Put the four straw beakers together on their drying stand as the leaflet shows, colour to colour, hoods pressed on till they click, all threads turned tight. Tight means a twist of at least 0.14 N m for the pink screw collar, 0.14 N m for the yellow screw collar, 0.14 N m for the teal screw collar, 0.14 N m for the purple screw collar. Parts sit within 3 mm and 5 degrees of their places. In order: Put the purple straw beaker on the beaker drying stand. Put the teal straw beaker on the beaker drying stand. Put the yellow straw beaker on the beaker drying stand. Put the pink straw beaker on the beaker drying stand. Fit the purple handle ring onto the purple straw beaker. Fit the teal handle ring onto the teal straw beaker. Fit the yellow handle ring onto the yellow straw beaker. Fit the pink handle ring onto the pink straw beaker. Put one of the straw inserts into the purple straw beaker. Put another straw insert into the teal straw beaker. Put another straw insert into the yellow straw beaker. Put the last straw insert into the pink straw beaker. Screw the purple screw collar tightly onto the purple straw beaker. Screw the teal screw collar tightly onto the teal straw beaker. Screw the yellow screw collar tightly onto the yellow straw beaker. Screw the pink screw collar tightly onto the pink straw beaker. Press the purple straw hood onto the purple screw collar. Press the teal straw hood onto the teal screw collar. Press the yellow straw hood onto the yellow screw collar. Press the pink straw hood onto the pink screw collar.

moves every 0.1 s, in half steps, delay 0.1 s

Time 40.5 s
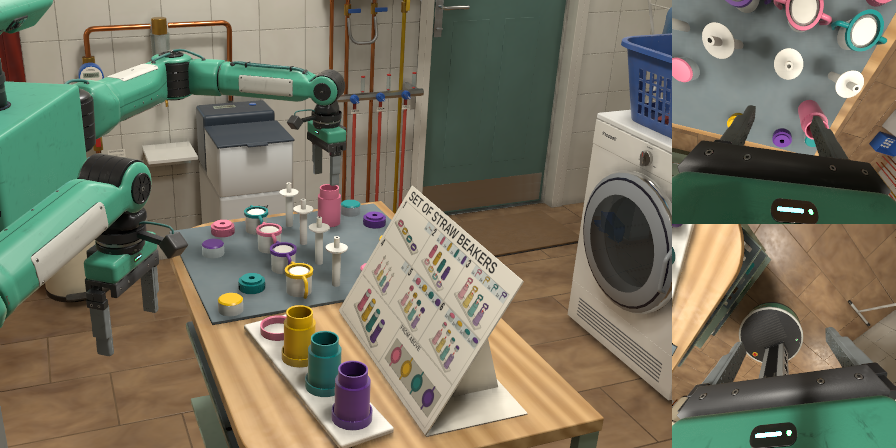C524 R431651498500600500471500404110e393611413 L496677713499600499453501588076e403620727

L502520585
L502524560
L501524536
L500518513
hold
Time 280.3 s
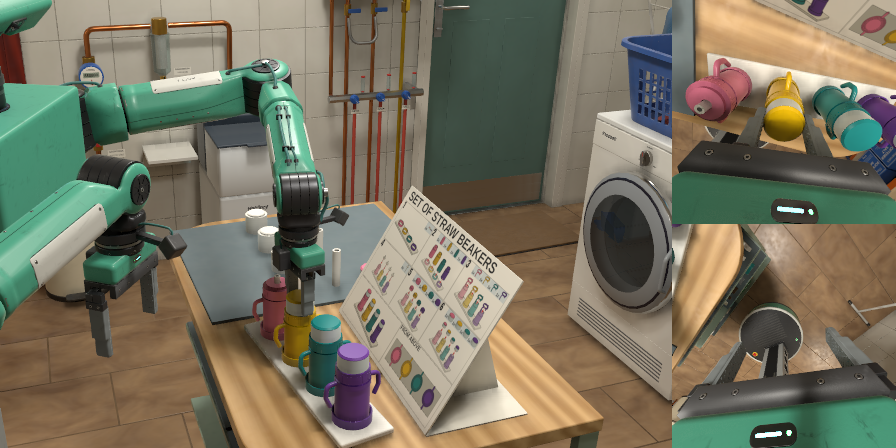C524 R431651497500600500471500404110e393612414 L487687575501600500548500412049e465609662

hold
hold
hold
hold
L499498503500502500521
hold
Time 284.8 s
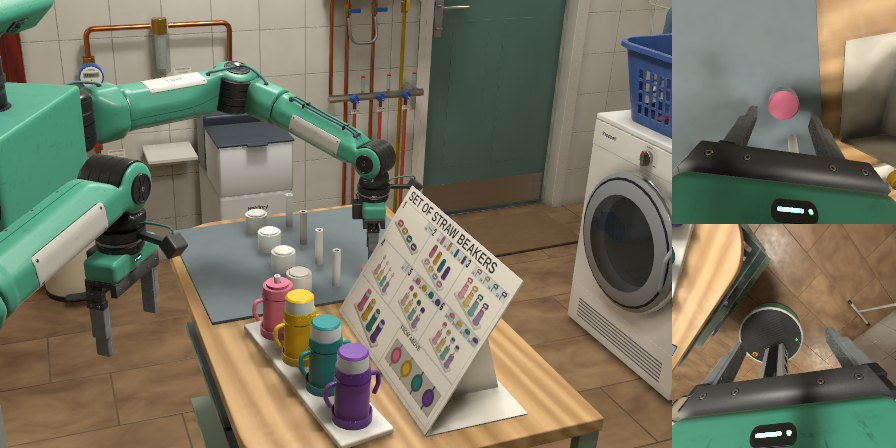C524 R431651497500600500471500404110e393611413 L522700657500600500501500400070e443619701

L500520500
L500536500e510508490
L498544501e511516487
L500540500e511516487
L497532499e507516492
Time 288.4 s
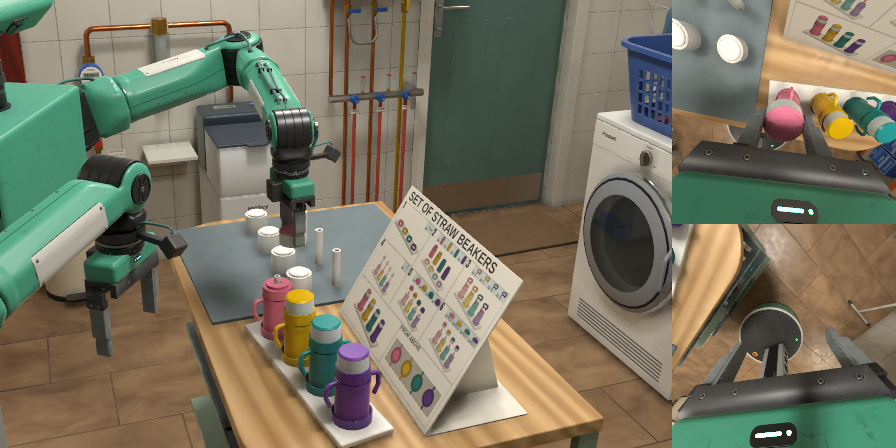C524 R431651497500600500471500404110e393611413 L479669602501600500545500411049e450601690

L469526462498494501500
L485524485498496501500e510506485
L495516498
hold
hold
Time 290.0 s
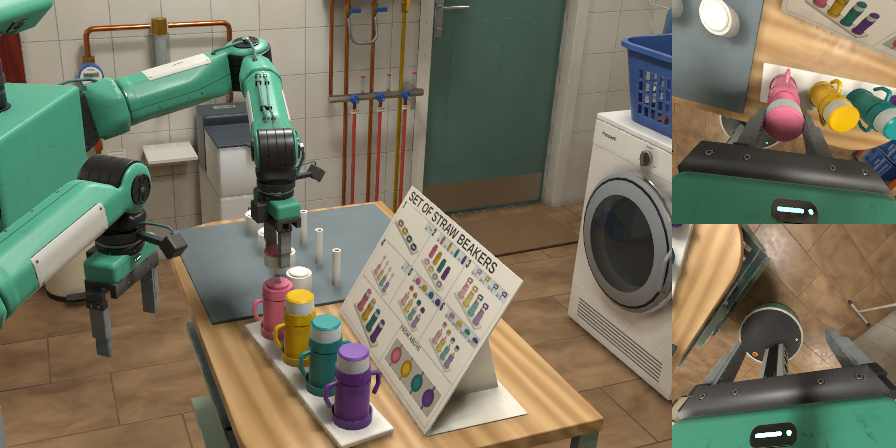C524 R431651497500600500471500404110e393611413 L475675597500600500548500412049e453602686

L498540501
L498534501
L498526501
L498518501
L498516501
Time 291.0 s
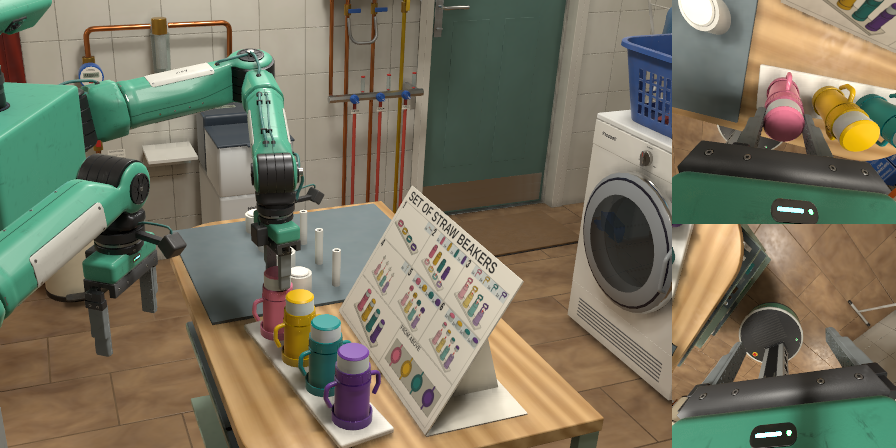C524 R431651497501600500471500404110e393611413 L475686597501600500548500412049e455609685

hold
L499508503e501496497
L497500504e500496500
L496498502e500498500
hold
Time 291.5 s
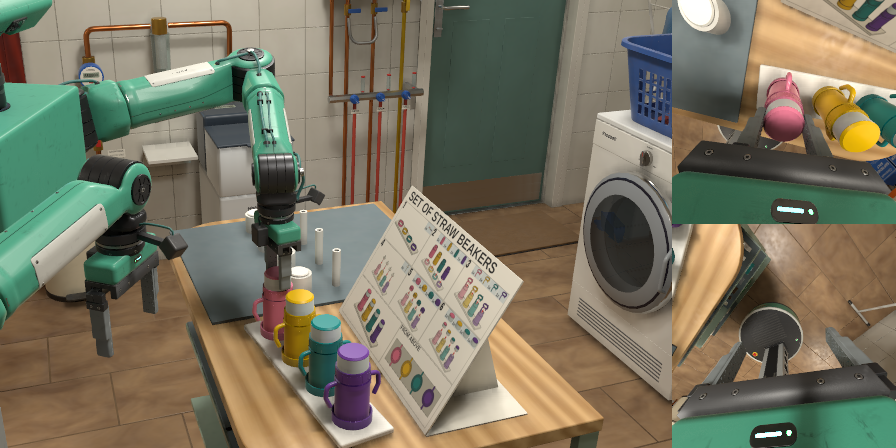C524 R432651497500600500471500404110e393611413 L475686597500600500548500412049e455608685

hold
hold
L498498501500500500531
hold
hold
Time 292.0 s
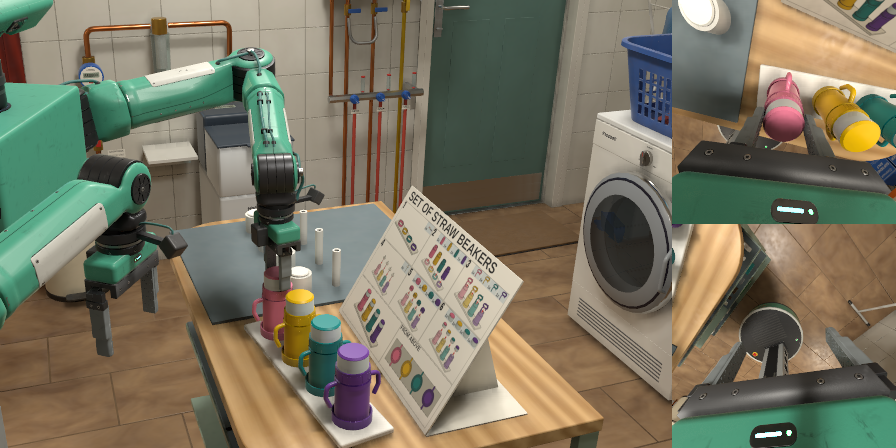C524 R431651497501600500471500404110e393611413 L475686597500600500548500412064e455608685

hold
L498496501
L498484501
L496468502
L491444500
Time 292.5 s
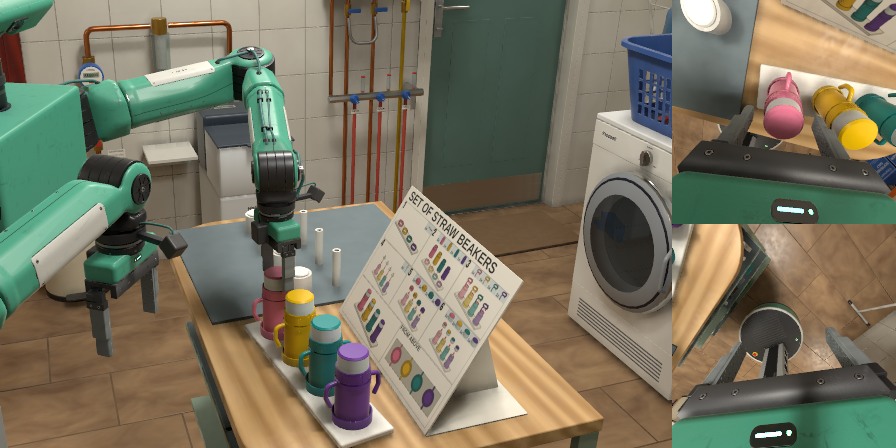C524 R431651497500600500471500404110e393611413 L475684597500600500548500412080e454607685

L486424499
L476412497e488456504
L463414495e488452502
L448420492
L437432488
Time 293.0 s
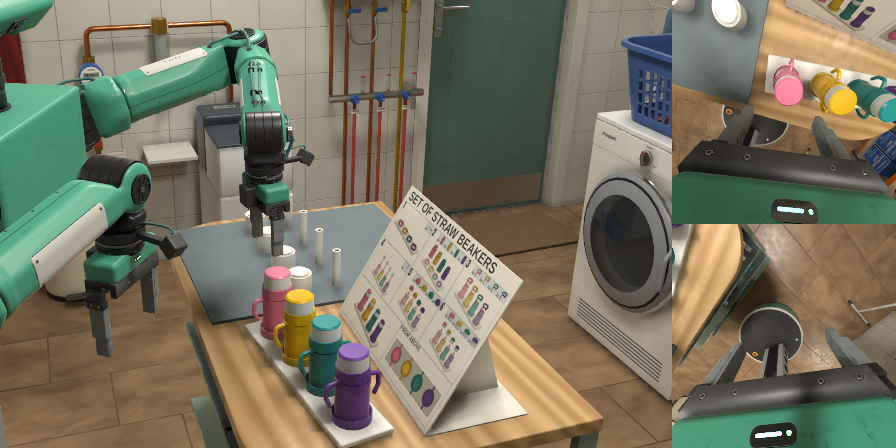C524 R431651497500600500471500404110e393611413 L468663595501600500548499412080e451596687

L430452488
L433470488
L448484492
L466492496
L481496499e500492496
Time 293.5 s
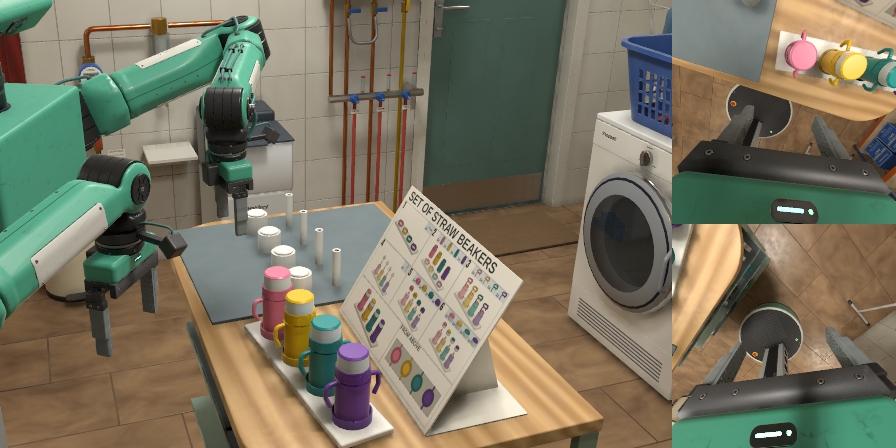C524 R431651497500600500471500404110e393611413 L454655593501600500548500412080e450591685

hold
hold
hold
hold
L498500501
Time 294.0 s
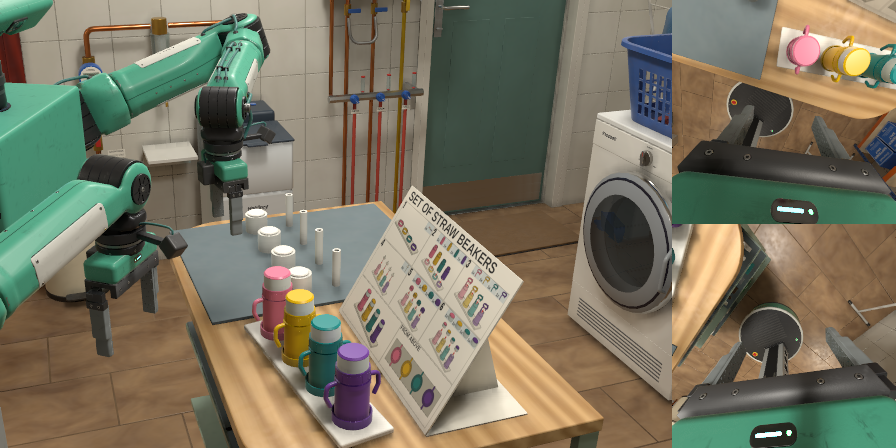C524 R431651497500600500471500404110e393611413 L453655593500600500548500412080e450590685

hold
hold
hold
hold
hold
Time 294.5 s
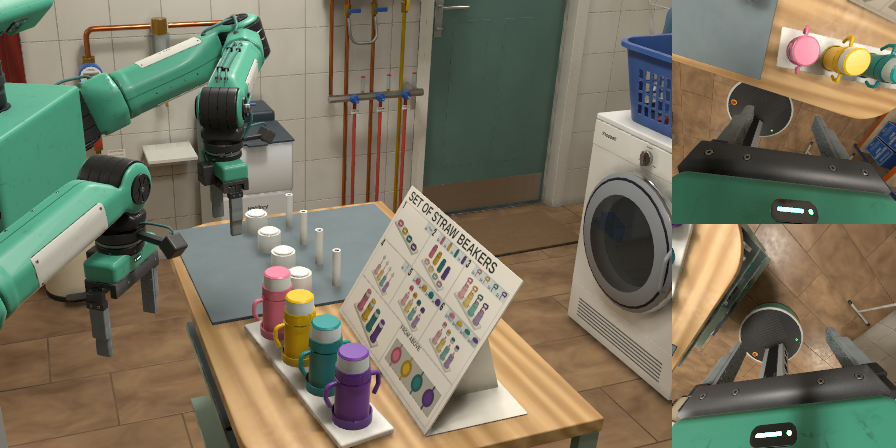C524 R431651497500600500471500404110e393611413 L453655592500600500548500412080e450590685

done
